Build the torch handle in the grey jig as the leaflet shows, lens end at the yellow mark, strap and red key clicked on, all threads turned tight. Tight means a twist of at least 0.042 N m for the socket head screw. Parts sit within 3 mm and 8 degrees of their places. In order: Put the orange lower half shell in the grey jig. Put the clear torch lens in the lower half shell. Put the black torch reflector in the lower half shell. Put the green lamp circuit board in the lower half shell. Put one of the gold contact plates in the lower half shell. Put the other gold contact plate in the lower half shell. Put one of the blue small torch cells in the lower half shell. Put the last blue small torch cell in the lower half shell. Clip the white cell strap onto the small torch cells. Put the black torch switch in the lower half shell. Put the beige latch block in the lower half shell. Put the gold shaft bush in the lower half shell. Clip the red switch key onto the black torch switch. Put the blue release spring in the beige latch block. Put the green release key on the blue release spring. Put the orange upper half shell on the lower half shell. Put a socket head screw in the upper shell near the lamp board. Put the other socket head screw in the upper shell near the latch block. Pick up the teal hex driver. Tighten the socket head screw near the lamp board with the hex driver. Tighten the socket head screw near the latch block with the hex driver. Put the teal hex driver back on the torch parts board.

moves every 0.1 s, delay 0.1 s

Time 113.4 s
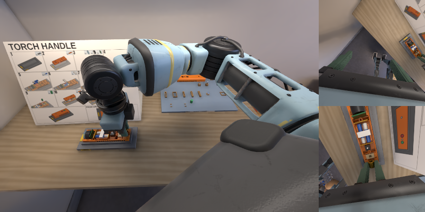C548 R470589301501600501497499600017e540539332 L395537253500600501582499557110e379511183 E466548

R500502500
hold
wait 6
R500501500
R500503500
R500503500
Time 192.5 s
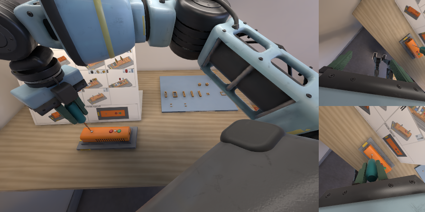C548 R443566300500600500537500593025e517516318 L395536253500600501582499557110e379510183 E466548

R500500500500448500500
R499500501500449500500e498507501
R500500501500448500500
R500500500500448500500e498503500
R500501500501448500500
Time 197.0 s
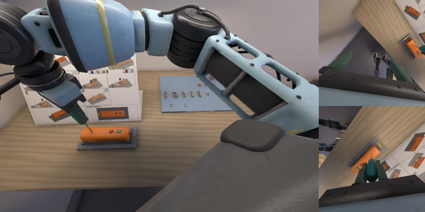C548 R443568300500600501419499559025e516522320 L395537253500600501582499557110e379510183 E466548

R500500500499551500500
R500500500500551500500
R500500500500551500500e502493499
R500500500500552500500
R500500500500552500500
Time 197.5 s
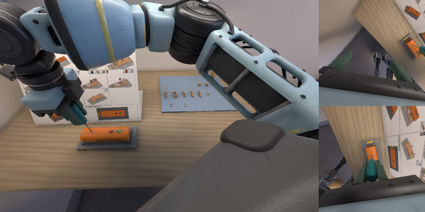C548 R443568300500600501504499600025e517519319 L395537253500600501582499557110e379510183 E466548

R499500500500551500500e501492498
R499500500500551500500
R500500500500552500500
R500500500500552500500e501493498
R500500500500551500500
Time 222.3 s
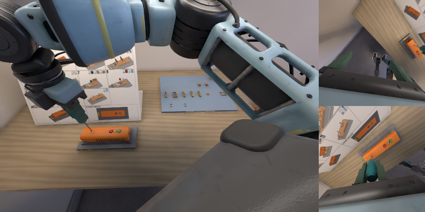C548 R442567300500600501594501466025e517515318 L395537253500600501582499557110e379510183 E466548

R500500500500451500500
R500500500499449500500e499508502
R500500500500449500500
R501500499500448500500e499504501
R501500499500449500500
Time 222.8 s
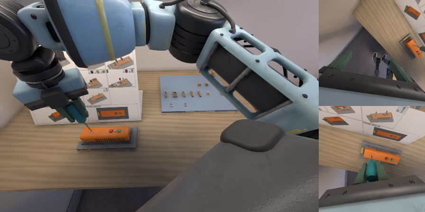C548 R442567300499600501582500557025e517519319 L395537253500600501582499557110e379510183 E466548

R500500500500449500500
R500501500500448500500e500505501
R500500500500448500500
R500500500500449500500
R500500500500448500500
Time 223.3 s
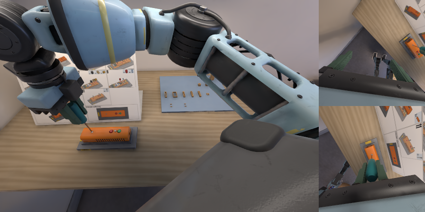C548 R443567300500600500498500600025e517522320 L395537253500600501582499557110e379511183 E466548

R500500501501448500500e499503501
R500500501501448500500
R500500500500448500500e499502500
R500500500500449500500
R500500500500449500500
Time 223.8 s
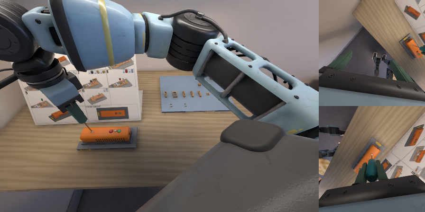C548 R443567300500600501415500553025e516524320 L395537253500600501582499557110e379510183 E466548

R500501500500448500500e499502500
R499500500500449500500
R500500500500448500500
R500500500500448500500
R500500500500448500500e500500500
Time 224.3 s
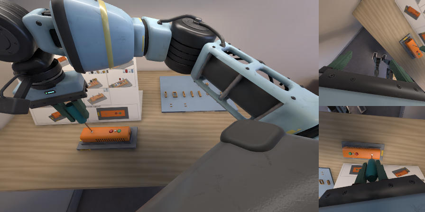C548 R443567300501600501409501459025e515526320 L395537253500600501582499557110e379510183 E466548

R500500500501448500500
R500500500500448501500
R500500500500449500500
R500500500500452500500e499502500
R499500499500470500500
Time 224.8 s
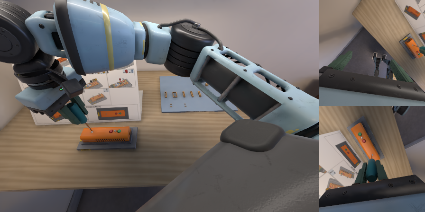C548 R442567300500600502484502401025e515528320 L395537253500600501582499557110e379510183 E466548

hold
hold
R500500500500500500500
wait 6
R500501500
R500503500
R500504500
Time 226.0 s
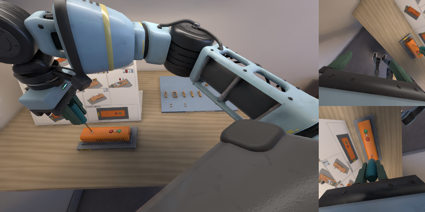C548 R442568300500600501502501400025e515528320 L395537253500600501582499557110e379510183 E466548

R500503500
hold
hold
hold
R500500500500511500500
R500500500500525500500
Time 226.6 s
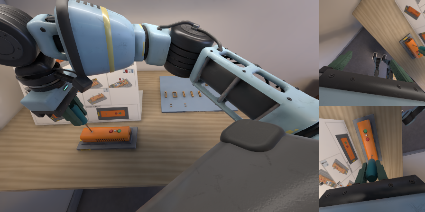C548 R442568300500600501502501400025e515529320 L395537253500600501582499557110e379510183 E466548

R500500501500538500500e501496500
R501500500499547500500
R501500500500551500500
R501500500500552500500e501495500
R500500500500553500500
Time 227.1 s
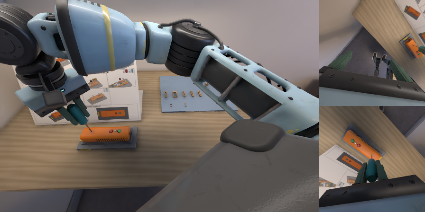C548 R442568300500600501434500425025e515528320 L395537253500600501582499557110e379510183 E466548

R500500500500552499500
R500500500500552499500e500497499
R500500500500552500500
R500500500500553500500e502495500
R500500499500552500500
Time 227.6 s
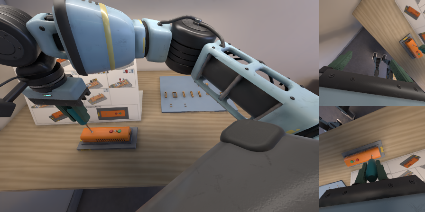C548 R442569300500600501401500516025e515527320 L395537253500600501582499557110e379510183 E466548

R500500499499553500500
R500500499499553500500e501496500
R500500500500552500500
R500500500500552500500
R500500500500553500500e501496501
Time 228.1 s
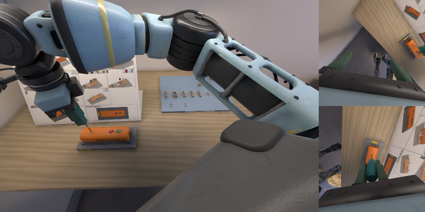C548 R442568300500600501461499592025e516524320 L395537253500600501582499557110e379510183 E466548

R500500500500553500500
R500500500500553500500e501494499
R500500500500546500500
R500500500500512500500
R500499500500477500500
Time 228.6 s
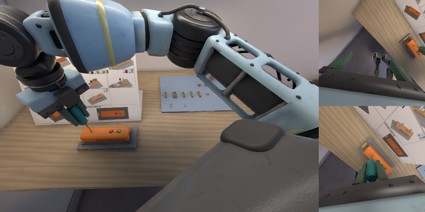C548 R442569300500600501554499584025e516522320 L395537253500600501582499557110e379511183 E466548

R500498500500470500500e500501500
R500497500500477500500
R500496500500483500500
R500496500500482500500
R500498500500469500500e501499500
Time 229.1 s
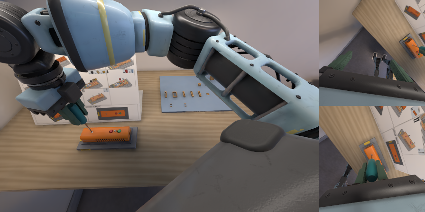C548 R443567300500600501517499599025e516522320 L395537253500600501582499557110e379510183 E466548

R500500500500455500500
R500500500500449500500
R500500500500448500500e500506501
R500501500500447500500
R500501500500448500500e499502500
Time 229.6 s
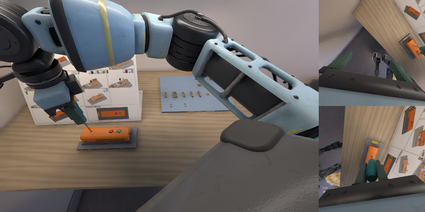C548 R443567300500600501440500580025e516524320 L395537253500600501582499557110e379510183 E466548

R500500501500448500500
R500500501500448500500
R500501500500448500500e499503500
R500500500500451500500
R500500500500470500500
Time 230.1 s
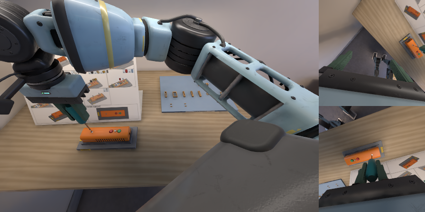C548 R443567300500600500400500492025e515526320 L395537253500600501582499557110e379510183 E466548

R500500500500490500500
hold
hold
R500500500
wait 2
R500501500
hold
